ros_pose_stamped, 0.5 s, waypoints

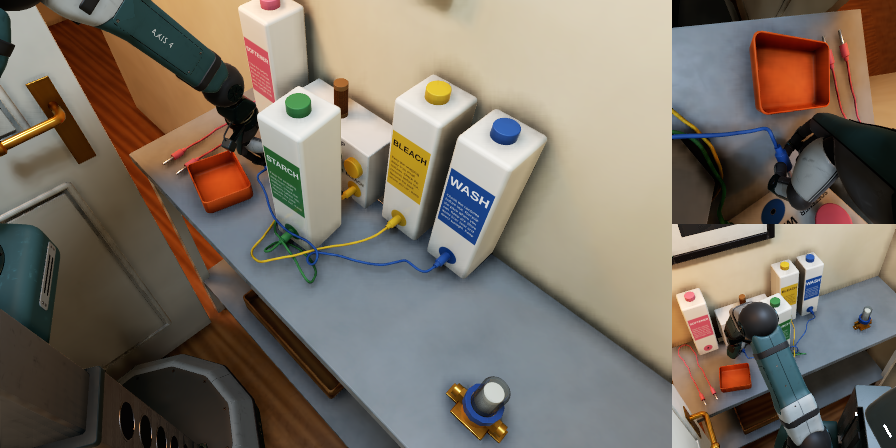R 327 -485 54, -25 -66 -71, 60 47 -65, 3, tips 18 33 106, 19 58 108, 7 45 62. Base. Camera -374 -441 760, 58 -14 -80, -25 -97 -1
pose: {position: {x: 0.3270, y: -0.4846, z: 0.0540}, orientation: {x: 0.344, y: 0.857, z: -0.383, w: 0.006}}
gripper: {position: 0.0028}
thumb: {thumb_x: 0.0184, thumb_y: 0.0335, thumb_z: 0.1061}
index: {index_x: 0.0186, index_y: 0.0577, index_z: 0.1082}
middle: {middle_x: 0.0066, middle_y: 0.0449, middle_z: 0.0623}
base: {forward: 0.0000, left: 0.0000, turn_left: 0.000}

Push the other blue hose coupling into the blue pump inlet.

pose: {position: {x: 0.3334, y: -0.4887, z: 0.0327}, orientation: {x: 0.340, y: 0.859, z: -0.382, w: 0.008}}
gripper: {position: 0.0000}
thumb: {thumb_x: 0.0203, thumb_y: 0.0502, thumb_z: 0.0968}
index: {index_x: 0.0226, index_y: 0.0398, index_z: 0.0962}
middle: {middle_x: 0.0066, middle_y: 0.0449, middle_z: 0.0622}
base: {forward: 0.0002, left: 0.0000, turn_left: 0.000}
